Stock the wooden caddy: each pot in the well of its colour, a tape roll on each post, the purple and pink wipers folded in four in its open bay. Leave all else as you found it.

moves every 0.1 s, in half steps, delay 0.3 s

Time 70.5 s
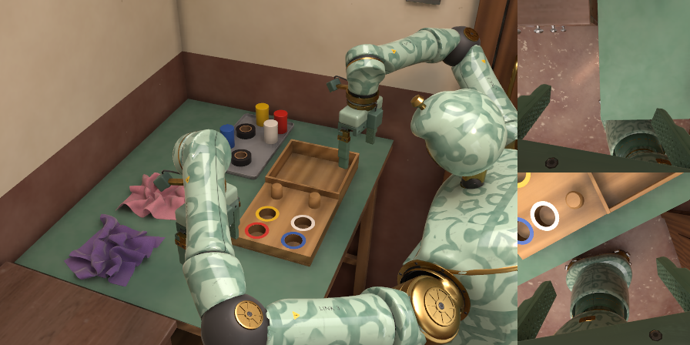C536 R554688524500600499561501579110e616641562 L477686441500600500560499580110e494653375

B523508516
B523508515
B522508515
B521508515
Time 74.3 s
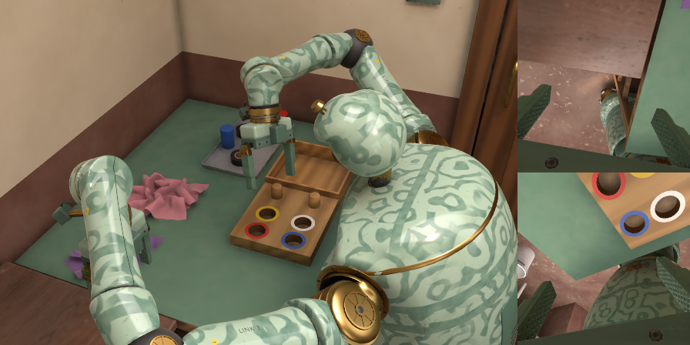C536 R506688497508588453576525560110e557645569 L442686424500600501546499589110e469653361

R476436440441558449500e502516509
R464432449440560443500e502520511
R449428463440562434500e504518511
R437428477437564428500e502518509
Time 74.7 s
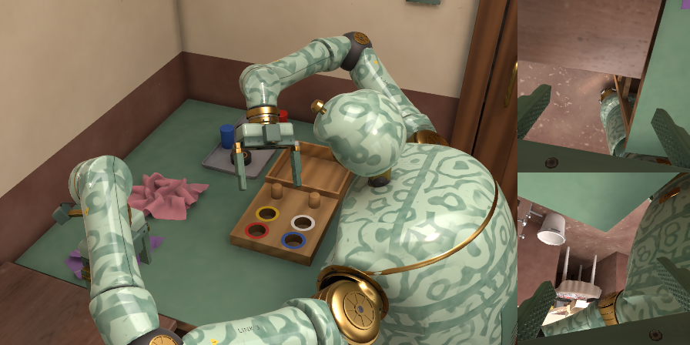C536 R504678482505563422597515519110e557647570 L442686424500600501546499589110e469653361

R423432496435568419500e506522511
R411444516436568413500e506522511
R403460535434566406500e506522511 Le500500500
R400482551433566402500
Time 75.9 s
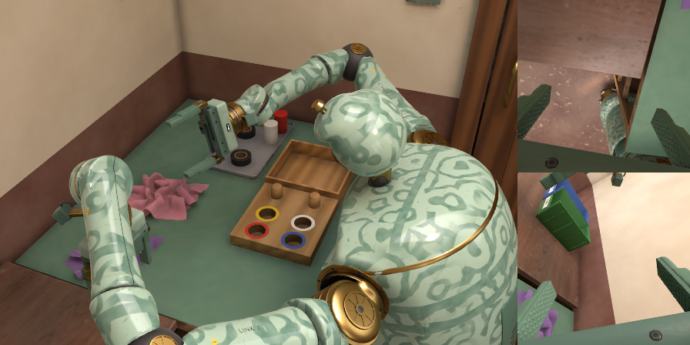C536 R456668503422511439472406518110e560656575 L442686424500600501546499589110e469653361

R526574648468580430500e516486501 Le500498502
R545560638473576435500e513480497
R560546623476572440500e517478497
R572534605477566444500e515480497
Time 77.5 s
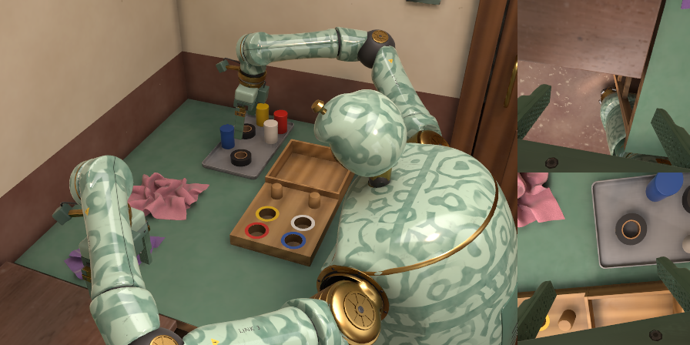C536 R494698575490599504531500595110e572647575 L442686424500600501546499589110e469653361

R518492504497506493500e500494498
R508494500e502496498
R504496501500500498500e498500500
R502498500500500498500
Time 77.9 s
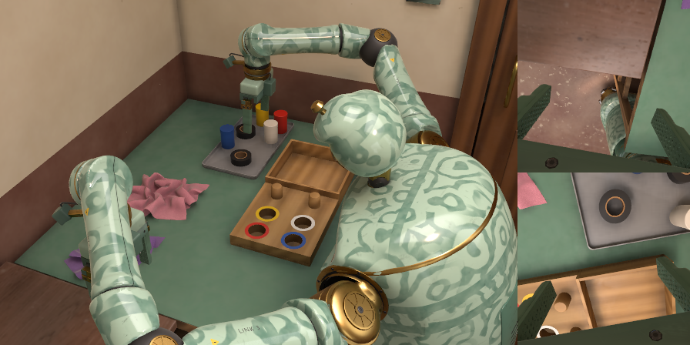C536 R500696577498600500537500593110e573647575 L442686424500600501546499589110e469653361

hold
hold
hold
R500500500500498500460
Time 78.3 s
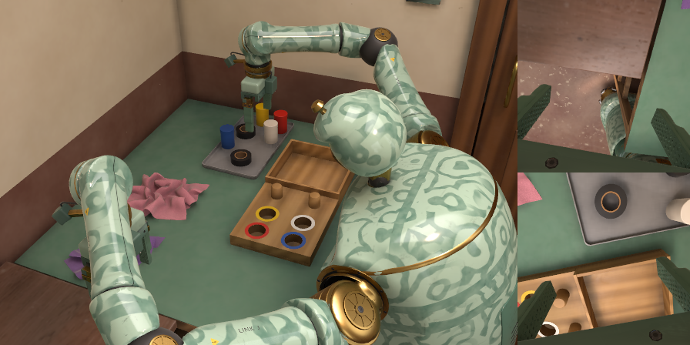C536 R501696577500600500539500592110e573646575 L442686424500600501546499589110e469653361

R497504505500490498460
R491506512502478498466
R488510520503468496500
R485512523503464495500
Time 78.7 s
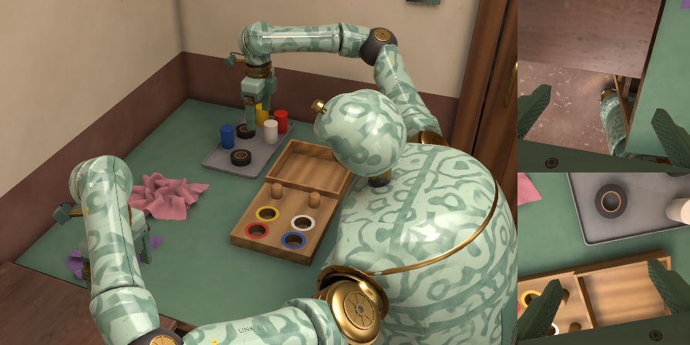C536 R501696577500600500538500593077e573646575 L442686424500600501546499589110e469653361

R485512523503460495500
R483512525505460495500
R484512525505460495500
R483514525505460495500
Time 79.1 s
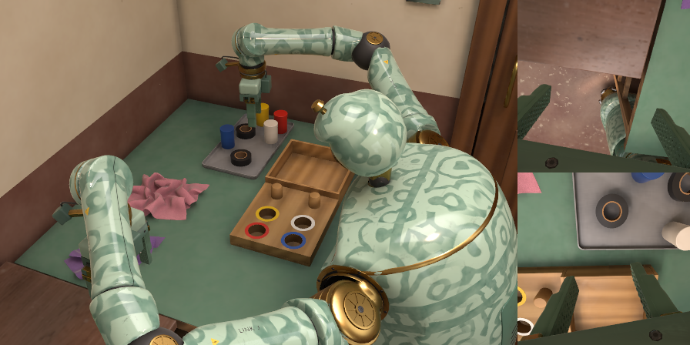C536 R498699582504600502512497599058e567650575 L442686424500600501546499589110e469653361

R483514525505460495500
R483512525503460496500
R484512525503460496500
R484512525505460495500
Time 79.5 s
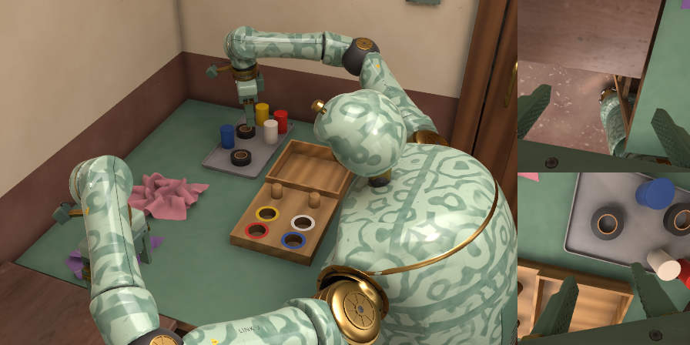C536 R494702587507600506482495598058e561653575 L442686424500600501546499589110e469653361

R483512525505460495500
R483512525505458495500
R483512525505460495500
R483512525505460497500
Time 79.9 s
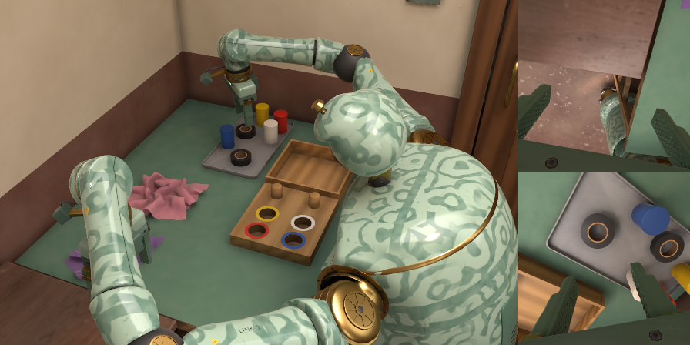C536 R490704593508599510455495589058e556657574 L442686424500600501546499589110e469653361

R483514525505460497500
R483514525505460495500
R483512525505460495500
R481512525505460495500
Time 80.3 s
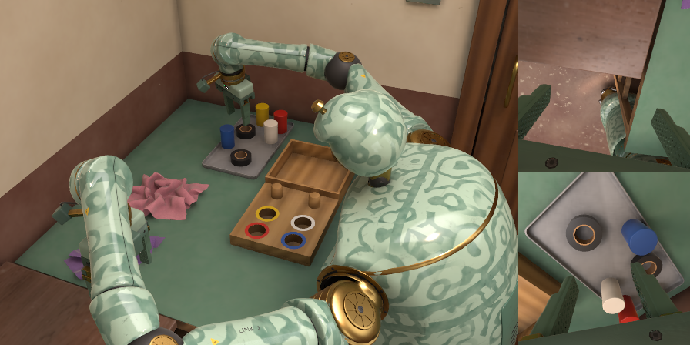C536 R487707598508599515430495572058e552662573 L442686424500600501546499589110e469653361

R483512525505460495500
R483512525505460495500
R483512525505460497500
R481510525505460497500
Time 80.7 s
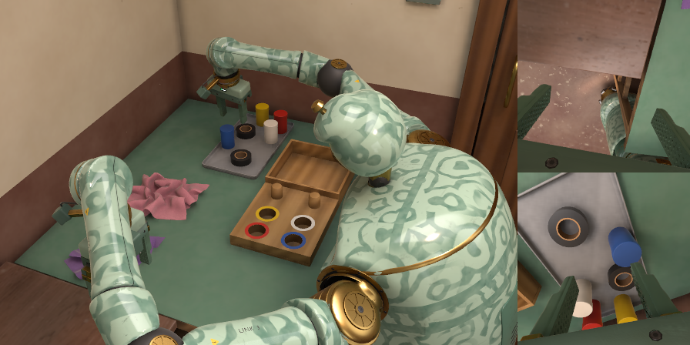C536 R483710603508598519414497552058e548665572 L442686424500600501546499589110e469653361

R485508521505466497500
R488506516503474496500
R494504509502486498500
hold
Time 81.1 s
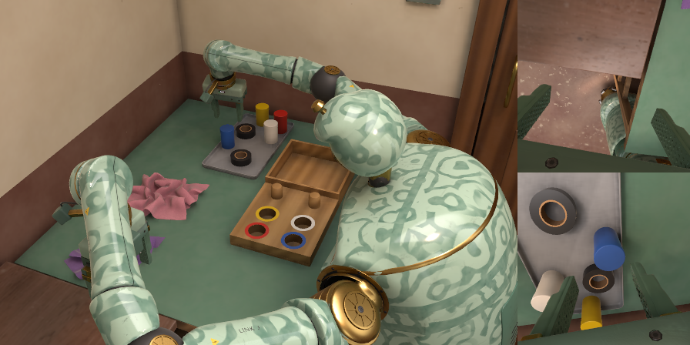C536 R479713608505597523403499523058e543669569 L442686424500600501546499589110e469653361

hold
hold
hold
hold
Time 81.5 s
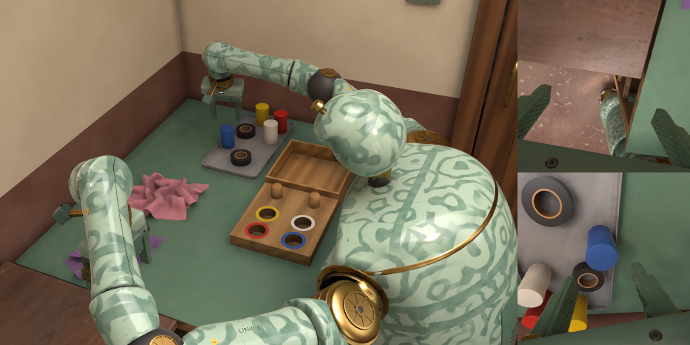C536 R478713610504597524401500517058e542669568 L442686424500600501546499589110e469653361

R502496498
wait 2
R500498500
hold
R502502500
R504518503
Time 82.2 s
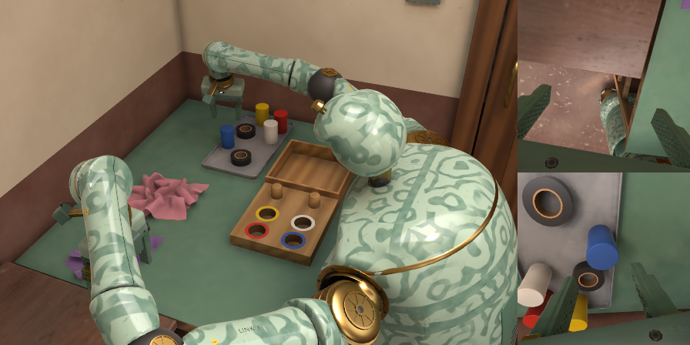C536 R478713610504597524401500517058e542669568 L442686424500600501546499589110e469653361

R505536505e509512508
R505546505e511516508
R505548503
R502546500
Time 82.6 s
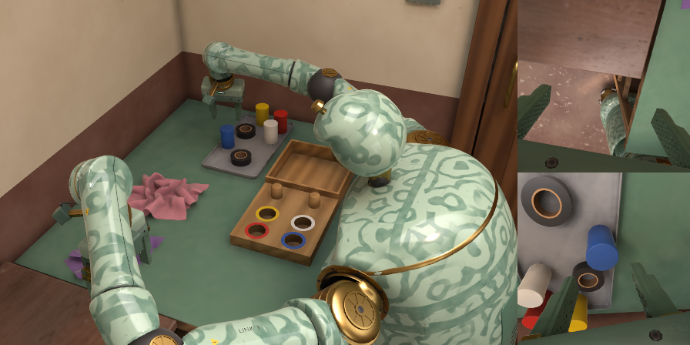C536 R478714610504597525401500517058e542670569 L442686424500600501546499589110e469653361

R500540500
R500524500
hold
hold
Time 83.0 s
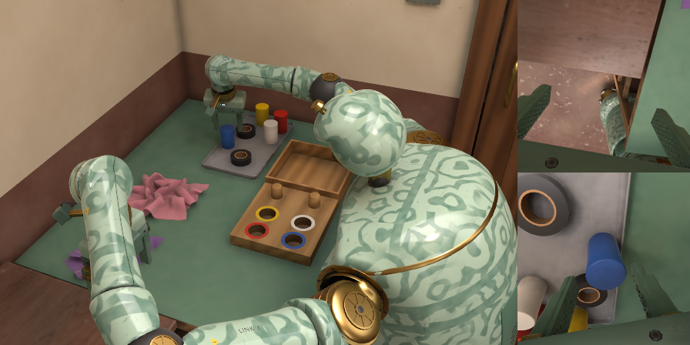C536 R479726611504597524401500517058e544675570 L442686424500600501546499589110e469653361

R502498498500500500460
R502498498500500500460
R502498500500500500460
R500498500500500500490
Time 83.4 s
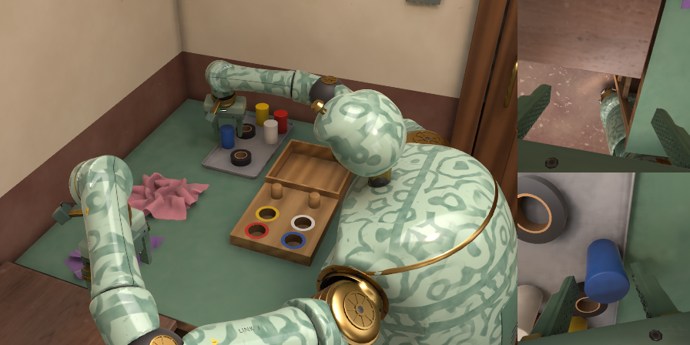C536 R479728611504597525401500517058e544676570 L442686424500600501546499589110e469653361

R500498500500500500490
R500498498500500500490
hold
hold
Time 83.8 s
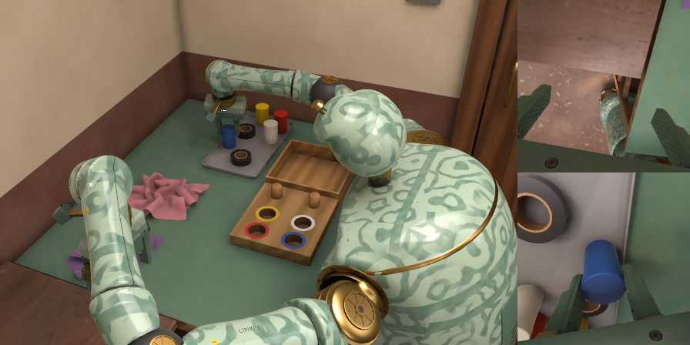C536 R479728611504597524401500517040e544676570 L442686424500600501546499589110e469653361

R502498500
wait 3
R500468500
R502436498
R504408493
R508402479
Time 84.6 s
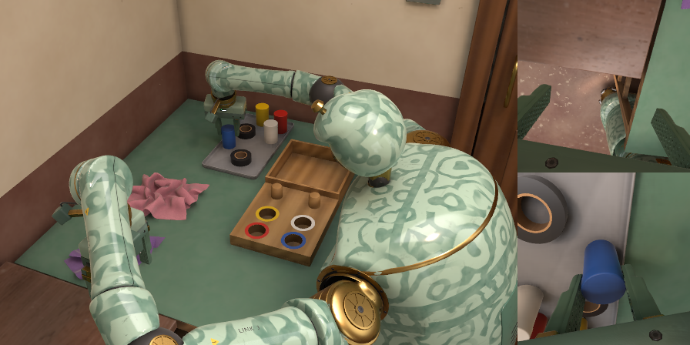C536 R479726611504597524401500517040e544675570 L442686424500600500546499589110e469653361

R519426447e536454514
R534462415
R544490397498502500500
R546498389
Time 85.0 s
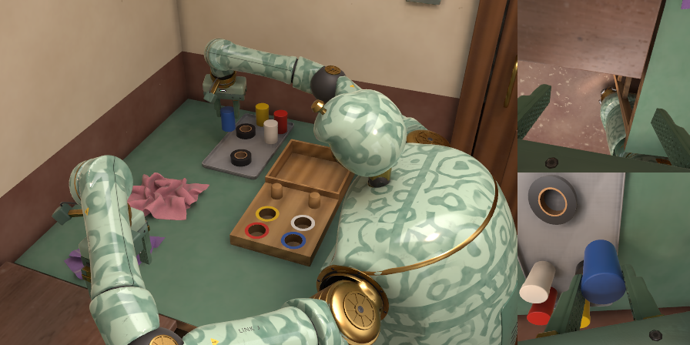C536 R480708606503597525401499517040e547666571 L442686424500600501546499589110e469653361

R546502389496502497500
R546502389
R544502389498502498500
R543502391
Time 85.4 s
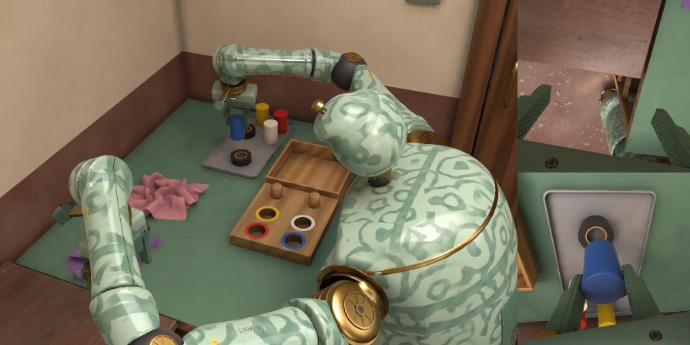C536 R489707584503597525402499517040e558661576 L442686424500600501546499589110e469653361

R543500391496502497500
R545500391496502497500
R545502391
R543502391498502498500
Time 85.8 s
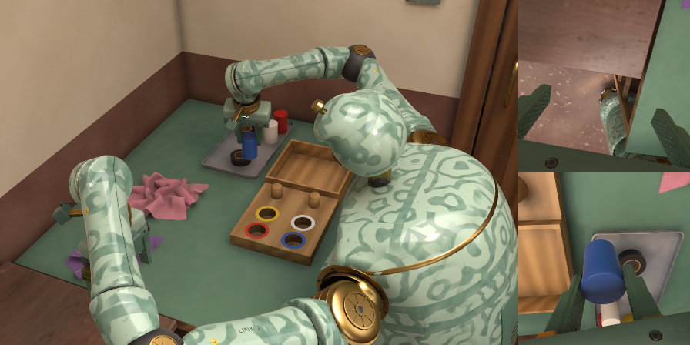C536 R496707565503597526402499518040e561657576 L442686424500600501546499589110e469653361

R544502389
R544502389498502498500
R544502389
R544502389498502498500
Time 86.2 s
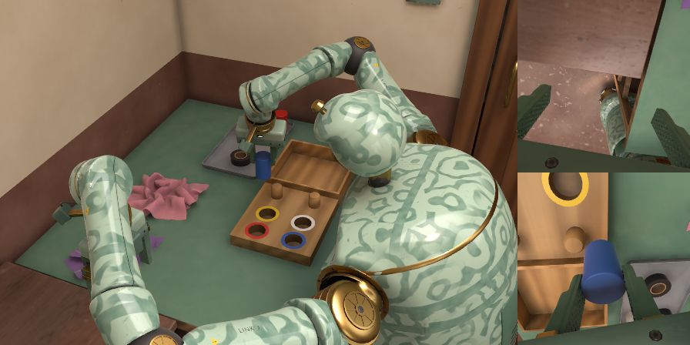C536 R505707540504597525402499519040e558649571 L442686424500600500546499589110e469653361

R545502391
R545504391498502500500
R540518398
R535536411496502499500
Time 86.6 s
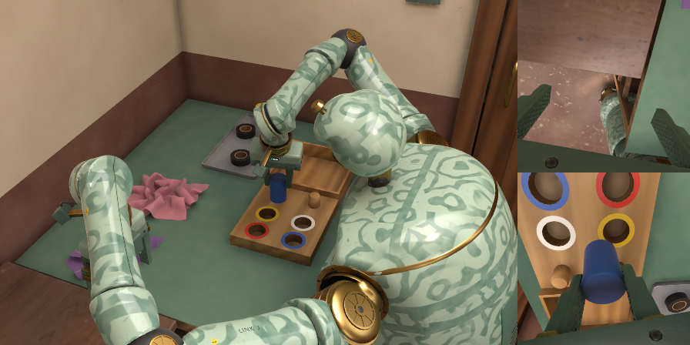C536 R513707517505597525402499520040e550640562 L442686424500600500546500589110e469653361

R522552443496502497500
R511556476
R504538493
R502514498
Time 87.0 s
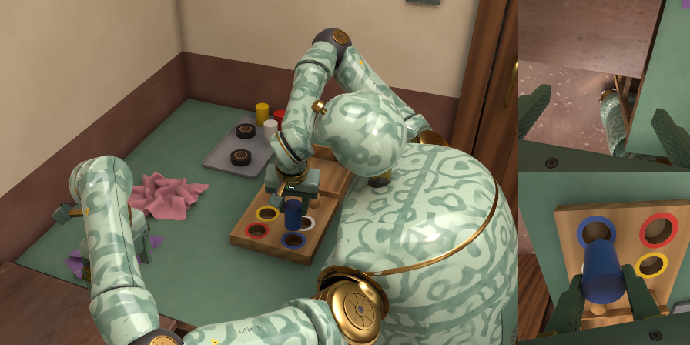C536 R520713500505597525402499521040e540637551 L442686424500600501546499589110e469653361

hold
hold
hold
R500504500
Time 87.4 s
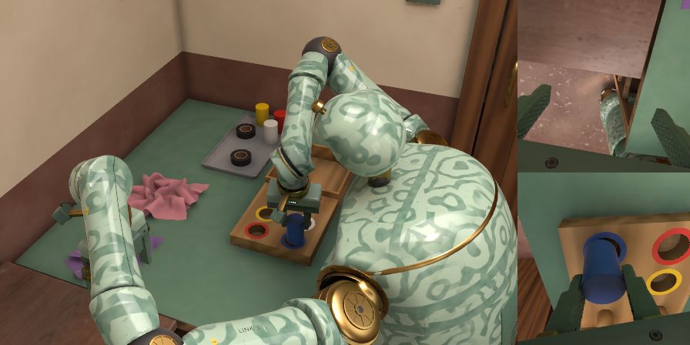C536 R520718499505597524402500522040e537641551 L442686424500600501546499589110e469653361

R500508502
R499510504
R497510504
R497510504
R497510504
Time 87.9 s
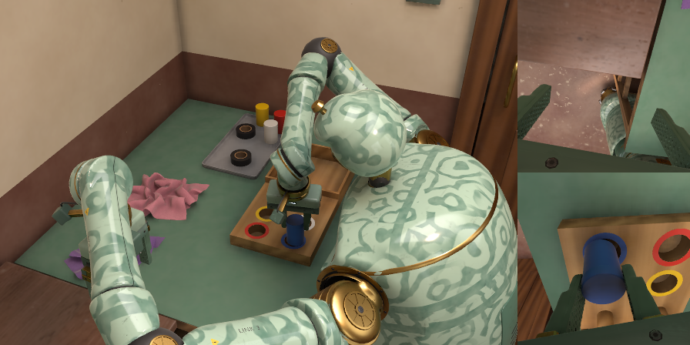C536 R520719500506597524402500522040e537641551 L442686424500600501546499589110e469653361

R497514505
R500500502500500500500
R500500502502500502500
hold
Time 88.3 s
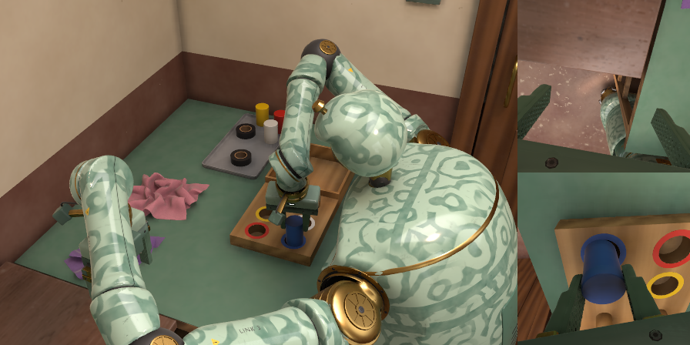C536 R519720500506597524402501522040e536643551 L442686424500600501546499589110e469653361

hold
hold
hold
R500498500
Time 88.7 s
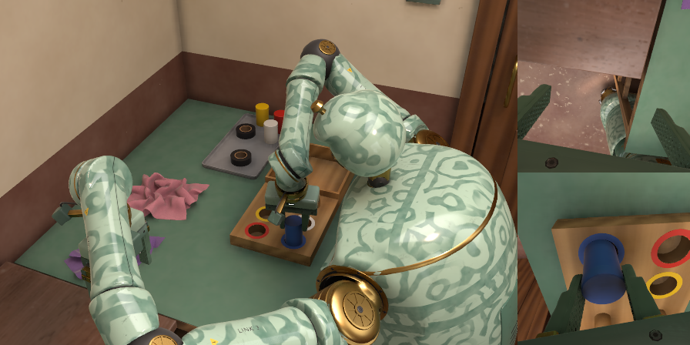C536 R519721500506597524402500522040e536642551 L442686424500600501546499589110e469653361

R500500502500500502500
R500502502
R502504500
R502504498
R500504498
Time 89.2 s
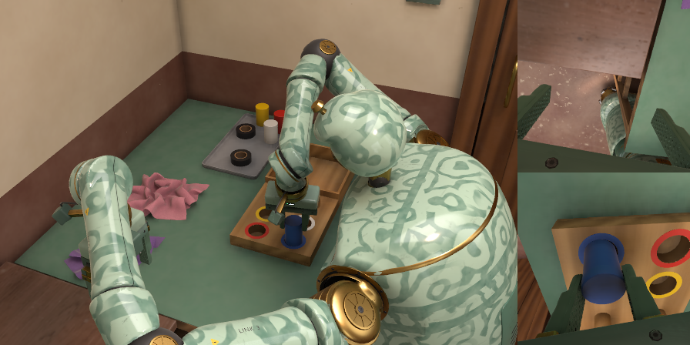C536 R519721501505597524402500522040e537643552 L442686424500600501546499589110e469653361

R500504500
R502506500
R502506500
R502504498
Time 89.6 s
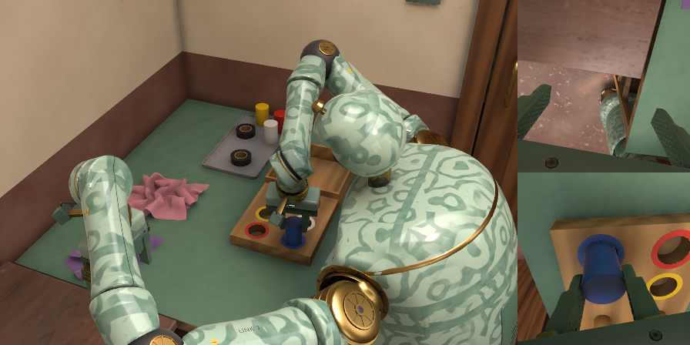C536 R519722501505597524402499522040e536643552 L442686424500600501546499589110e469653361

R500504498
R500504498
R500504500
R502504500
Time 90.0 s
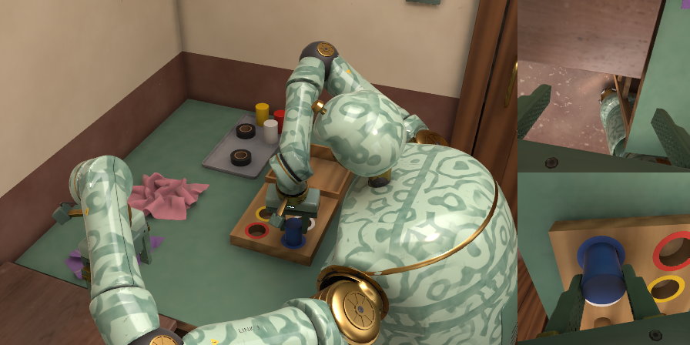C536 R519723501505597524402499522040e536644552 L442686424500600501546499589110e469653361

R502504500
R502504498
R500504498
R500504498
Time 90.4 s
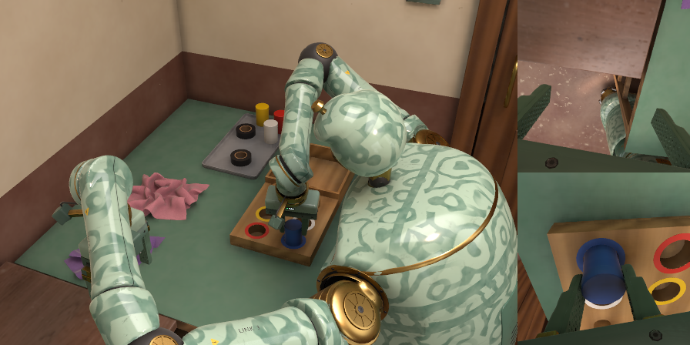C536 R519724501505597524402500522040e535645552 L442686424500600501546499589110e469653361

R500504500
R500504500
R502504500
R502504498
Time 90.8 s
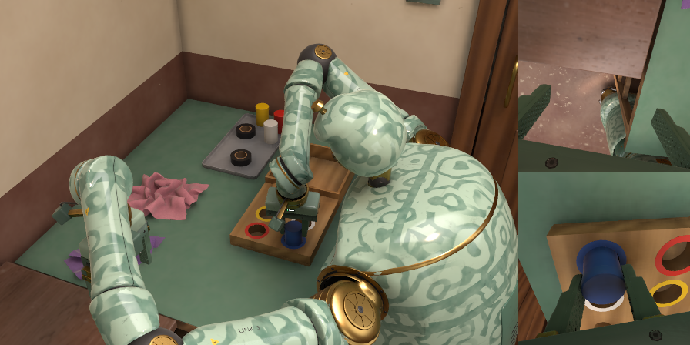C536 R519725501505597524402500522040e535645552 L442686424500600501546499589110e469653361

R502506498
hold
R500506500
hold
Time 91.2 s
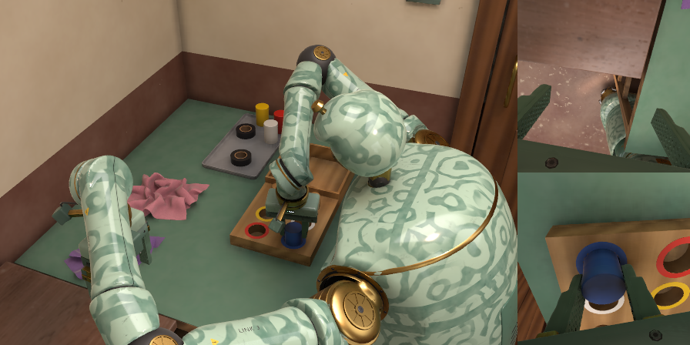C536 R519726501505597524402499522040e534646551 L442686424500600501546499589110e469653361

R502504500
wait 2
R502504498
hold
R500504498
hold
